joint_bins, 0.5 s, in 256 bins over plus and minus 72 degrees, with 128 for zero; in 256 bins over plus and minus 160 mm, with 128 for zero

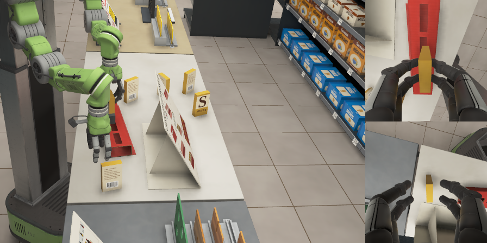R joints 20 2 53 57 122 145 -37, 511 -355 984, 0 0 -100, -76 65 0, 55, tips 19 -36 147, 18 35 146, -18 36 147, -18 -35 147. L joints -43 -38 84 59 130 134 -141, 332 -39 969, 0 0 -100, -70 -71 0, 16, tips 19 14 147, 18 -18 147, -18 -17 146, -18 15 146. Torso joints 808. Base. Camera 1195 -1263 1864, -34 76 -55, 89 46 9

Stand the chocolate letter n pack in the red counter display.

128 129 127 127 129 127 128 112 128 128 128 128 128 128 128 128 128 128 128 128 128 129 128 127 128 128 128 1 128 128 128 128 128 128 128 128 128 128 128 128 128 97 175 128
